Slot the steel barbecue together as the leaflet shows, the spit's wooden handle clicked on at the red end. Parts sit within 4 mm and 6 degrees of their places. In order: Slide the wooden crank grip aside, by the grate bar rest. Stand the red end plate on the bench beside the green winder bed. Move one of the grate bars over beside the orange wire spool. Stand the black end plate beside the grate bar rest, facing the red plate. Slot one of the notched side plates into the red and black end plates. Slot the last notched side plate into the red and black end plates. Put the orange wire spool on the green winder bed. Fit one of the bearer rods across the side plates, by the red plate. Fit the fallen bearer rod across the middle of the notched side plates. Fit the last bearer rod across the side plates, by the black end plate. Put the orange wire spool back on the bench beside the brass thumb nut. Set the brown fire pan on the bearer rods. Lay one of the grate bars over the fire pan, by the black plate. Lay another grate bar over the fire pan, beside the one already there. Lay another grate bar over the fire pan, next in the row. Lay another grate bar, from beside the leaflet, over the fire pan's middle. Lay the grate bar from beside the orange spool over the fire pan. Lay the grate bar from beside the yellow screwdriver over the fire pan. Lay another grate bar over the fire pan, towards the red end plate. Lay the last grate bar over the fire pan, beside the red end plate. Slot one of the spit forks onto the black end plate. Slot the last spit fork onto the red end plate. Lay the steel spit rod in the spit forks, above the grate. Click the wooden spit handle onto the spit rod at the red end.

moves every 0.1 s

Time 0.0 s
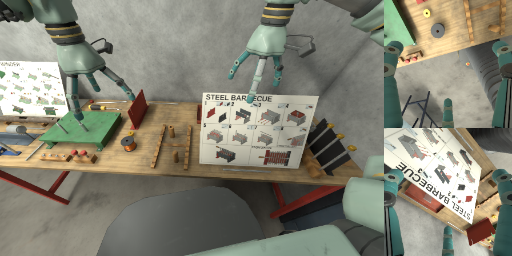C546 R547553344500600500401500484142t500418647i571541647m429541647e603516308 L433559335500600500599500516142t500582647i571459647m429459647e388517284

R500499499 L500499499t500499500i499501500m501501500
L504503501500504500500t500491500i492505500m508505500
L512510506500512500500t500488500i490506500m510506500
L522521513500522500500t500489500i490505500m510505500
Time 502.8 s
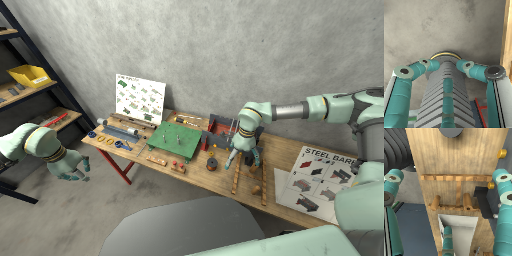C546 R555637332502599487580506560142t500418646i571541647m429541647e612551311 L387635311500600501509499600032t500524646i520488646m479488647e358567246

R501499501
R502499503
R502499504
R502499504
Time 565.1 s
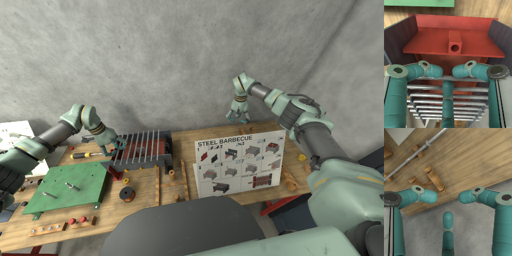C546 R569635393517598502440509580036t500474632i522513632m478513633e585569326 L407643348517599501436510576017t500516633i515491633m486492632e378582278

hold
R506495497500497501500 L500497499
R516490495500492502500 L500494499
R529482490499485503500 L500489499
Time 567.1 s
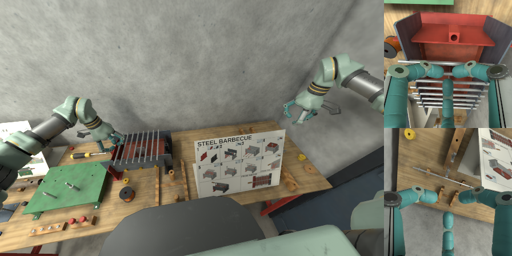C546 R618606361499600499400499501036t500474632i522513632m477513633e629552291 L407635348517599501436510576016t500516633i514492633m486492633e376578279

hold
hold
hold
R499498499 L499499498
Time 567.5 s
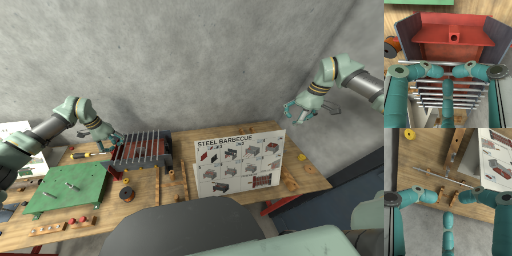C546 R618606361500600499400500502036t500474632i522513632m477513633e629552291 L407635348517599501436510576016t500516633i514492633m486492633e376578279

L498499498
hold
hold
hold
R501509499
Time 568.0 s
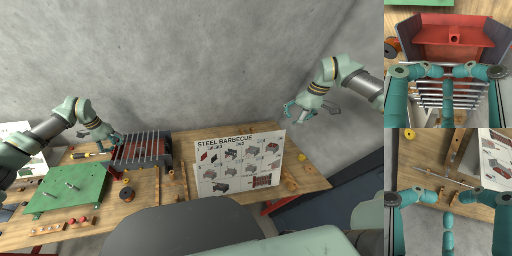C546 R618606361500600499400500502036t500474632i522513632m477513633e629552291 L406635348517599501436510576016t500516633i514492633m486492633e376578279

R503522500
R505539500501500499500
R505549500
R503554499
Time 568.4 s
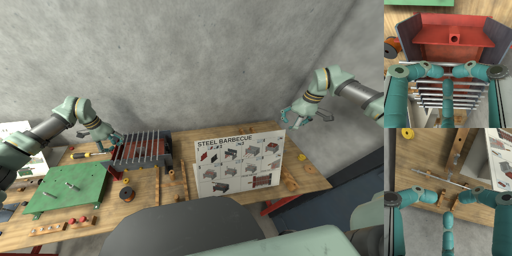C546 R620618362500600500400500501036t500474632i522513632m477513633e629556291 L406635348517599501436510576016t500516633i514492633m486492633e376578279

R501553498
R497548498
R494543497
R493539497
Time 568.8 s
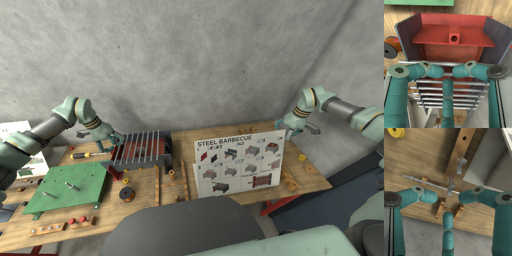C546 R619636361500600500400500502036t500474632i522513632m477513633e628564292 L406635348517599501436510576016t500516633i514492633m486492633e376578279

R495536497
R498535498
R499534498
R499528498
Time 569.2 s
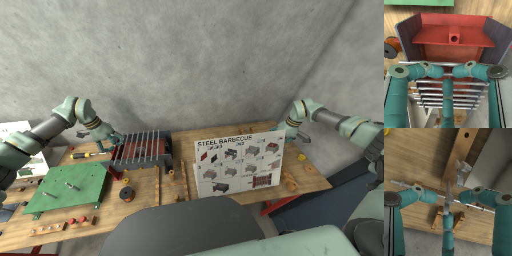C546 R619649361500600500400500501036t500474632i522513632m477513633e626569293 L406635348517599501436510576016t500516633i514492633m486492633e376578279

R499519498
R499509499
hold
hold
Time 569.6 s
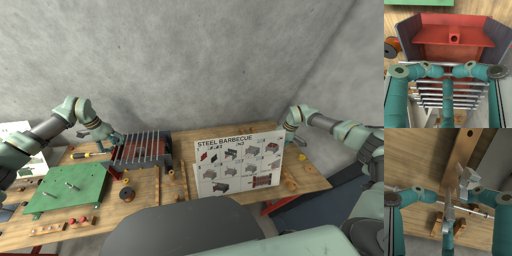C546 R618655361500600500400500502036t500474632i522513632m477513633e625572294 L406635348517599501436510576016t500516633i514492633m486492633e376578279

hold
Rt500505500i497498500m504498500
Rt500506500i496497500m504497500
Rm504497500
Rt500503500i496497500m504497500
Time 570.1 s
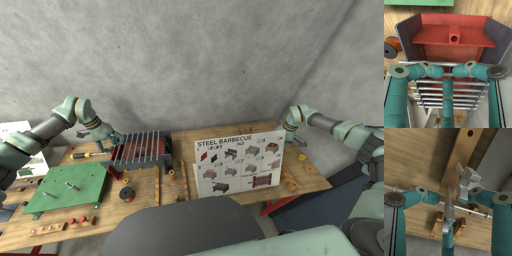C546 R618655361500600500400500501028t500479632i519511632m481511633e625572294 L406635348517599501436510576016t500516633i514492633m486492633e376578279

Rt500503500i496498500m505498500
Ri496498500m505498500
Rt500503500i496498500m505498500
Rt500504500i496498500m504497500
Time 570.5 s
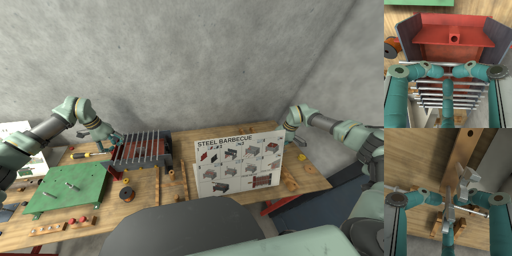C546 R619655361500600500400500501019t500482632i515509632m486508633e625572294 L406635348517599501436510576016t500516633i514492633m486492633e376578279

Rt500504500i496498500m504497500
Rt500504500i496498500m505497500
Rt500504500i496497500m505497500
Rt500504500i496497500m505497500
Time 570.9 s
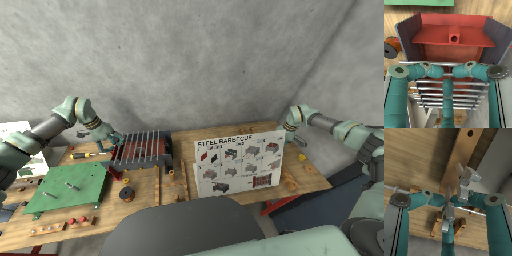C546 R619655361501600500400500502008t500487633i511506633m491505633e625572294 L406635348517599501436510576016t500516633i514492633m486492633e376578279

Rt500500499i499500500m501500499
Rt500506495i490495492m510495491
Rt500513489i482490483m518490482
Rt500518486i477487476m523486475
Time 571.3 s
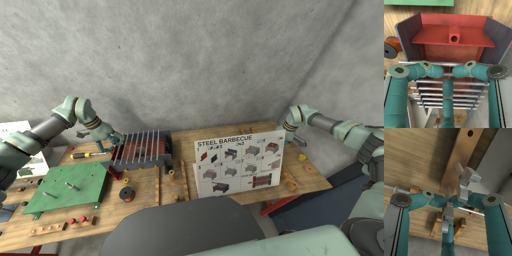C546 R618655361500600500400500501005t500488631i509505632m493504632e625572294 L406635348517599501436510576016t500516633i514492633m486492633e376578279

Rm522487477
hold
hold
R499493498
R499488499
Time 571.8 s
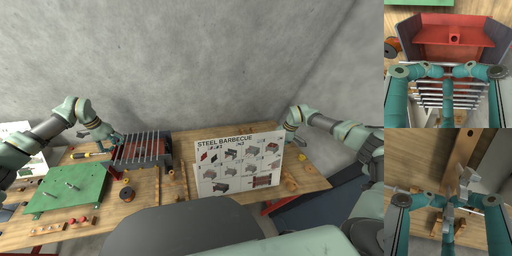C546 R618655361500600500400500501005t500489631i509506632m493505632e625572294 L406635348517599501436510576016t500516633i514492633m486492633e376578279

R500479499
R499473499500499500500
R498465501500496500500
R495460506500492500500
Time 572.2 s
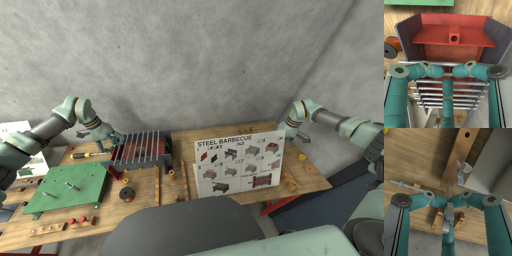C546 R618647361500600500400500500005t500489631i509506632m493505632e627568293 L406635348517599501436510576016t500516633i514492633m486492633e376578279

R490454516500481500500
R484451526500470500500
R481447533500462500500
R479447535500459499500
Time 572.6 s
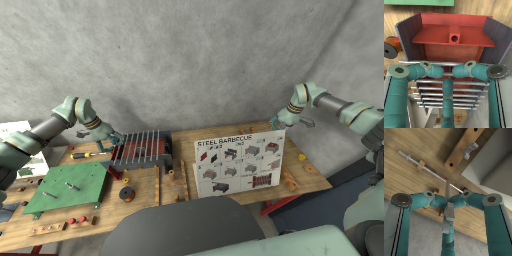C546 R614631369500600500405500470005t500489631i509506632m493505632e623562299 L406635348517599501436510576016t500516633i514492633m486492633e376578279

R478447534500458499500
R474450530500458499500
R464458522500459500500
R453469512500460500500
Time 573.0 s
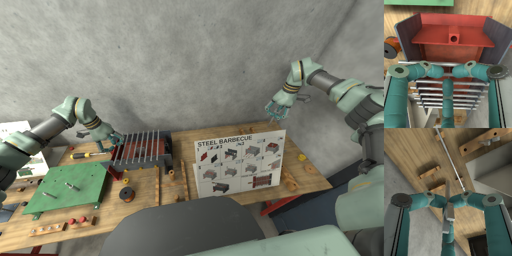C546 R606614380500600500431500428005t500489631i509506632m493505632e613553309 L406635347517599501436510576016t500516633i514492633m486492633e376578278

R442482501500463500500
R437491494501466500500
R434496489500469500500
R434498488500470500500
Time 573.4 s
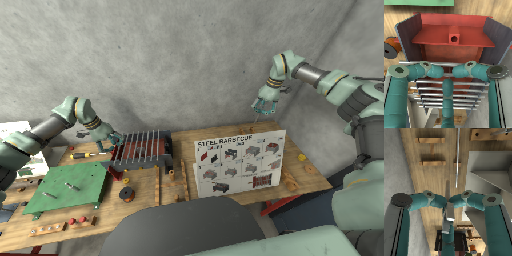C546 R585610380500600501468501405005t500489631i509506632m493505632e609550313 L406635347517599501436510576016t500516633i514492633m486492633e376578278

R434498488500470500500
R435499487500470500500
R434498487500469500500
R434499487500470500500
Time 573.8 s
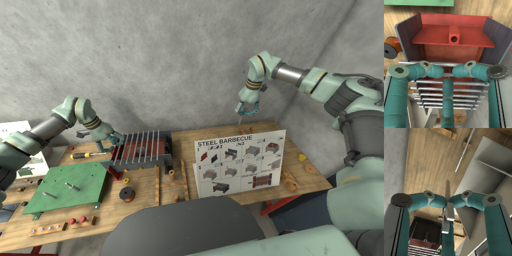C546 R562610377500600501504500400005t500489631i509506632m493505632e602549318 L406635347517599501436510576016t500516633i514492633m486492633e376578278

R435499488500470500500
R435499488500470501500
R435499488500470501500
R435498488500470501500
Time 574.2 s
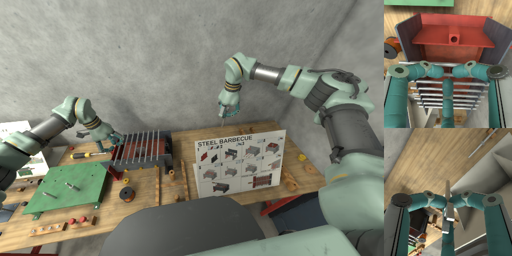C546 R539610373500600501541501409005t500489631i509506632m493505632e591548324 L407635347517599501436510576016t500516633i514492633m486492633e376578278

R435498488500470500500
R436498488500470500500
R436499487500470500500
R436499487500470500500
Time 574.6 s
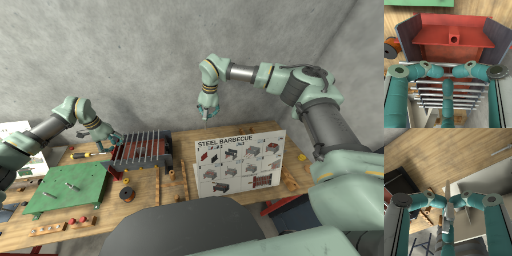C546 R516610369500600500571500429005t500489631i509506632m493505632e575547329 L407635347517599501436510576016t500516633i514492633m486492633e377578278

R436499488501470500500
R436500487501470501500
R437504486500472501500
R439509484500475501500
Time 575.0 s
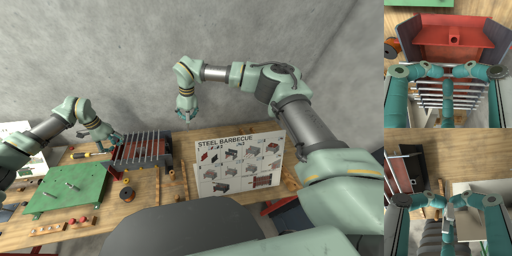C546 R493610365500600500591501460005t500489631i509506632m493505632e556546332 L407635347517599501436510576016t500516633i514492633m486492633e377578278

R441516481500479500500
R445520479501483500500
R453520481501486500500
R464516485501490501500
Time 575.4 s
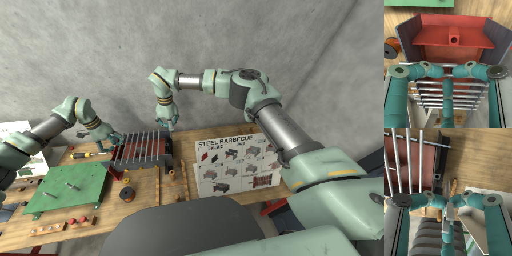C546 R472617359500600501598500482005t500489631i509506632m493505632e538550331 L407635347517599501436510576016t500516633i514492633m486492633e377578278

R480509490500494501500 L502498499
hold
R501499498t500516488i477487476m522486477
hold
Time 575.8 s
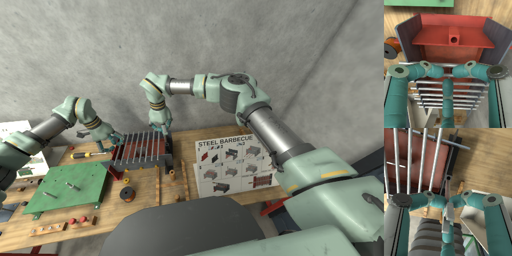C546 R467620357499600501599501487005t500489631i509506632m493505632e533552330 L407635347517599501436510576016t500516633i514492633m486492633e377578279

hold
hold
hold
hold
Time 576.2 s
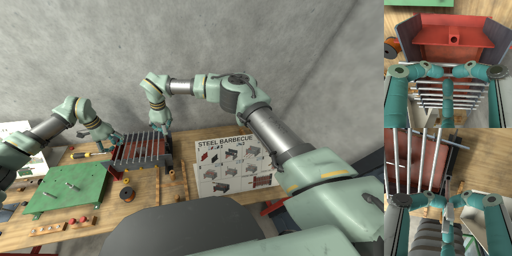C546 R467620357499600501599501487005t500489631i509505632m493505632e533552330 L407635347517599501436510576016t500516633i514492633m486492633e377578278

R503499499
hold
hold
hold
